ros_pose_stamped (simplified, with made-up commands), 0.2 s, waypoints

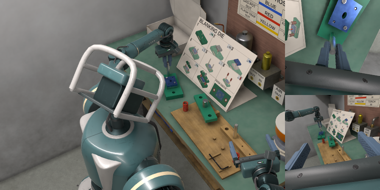R 414 -167 336, 32 95 -7, 94 -31 11, 110. L 479 605 112, 0 0 -100, -100 1 0, 15. Base. Camera -130 -765 1275, 23 70 -67, 92 -39 -9
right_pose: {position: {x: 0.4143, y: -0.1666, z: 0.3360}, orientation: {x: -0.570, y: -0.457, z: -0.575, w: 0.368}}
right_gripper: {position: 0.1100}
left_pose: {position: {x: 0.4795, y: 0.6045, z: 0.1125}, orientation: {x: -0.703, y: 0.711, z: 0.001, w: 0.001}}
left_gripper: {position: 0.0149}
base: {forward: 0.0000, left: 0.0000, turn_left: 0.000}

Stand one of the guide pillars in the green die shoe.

right_pose: {position: {x: 0.4145, y: -0.1663, z: 0.3358}, orientation: {x: -0.568, y: -0.461, z: -0.572, w: 0.371}}
left_pose: {position: {x: 0.4787, y: 0.6046, z: 0.1036}, orientation: {x: -0.703, y: 0.711, z: 0.004, w: -0.003}}
left_gripper: {position: 0.0000}
base: {forward: -0.0001, left: 0.0002, turn_left: 0.000}
